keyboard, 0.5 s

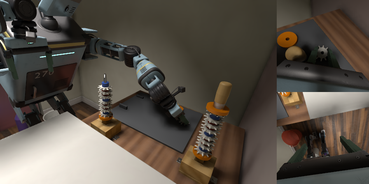R -374 201 538, 0 100 0, -56 0 -83, 110. L 255 419 604, 70 71 11, 17 -1 -99, 32. Base. Camera 1208, 3 43 90, 100 -7 0

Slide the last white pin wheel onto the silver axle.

L> a33 r65 s18 e8 x32
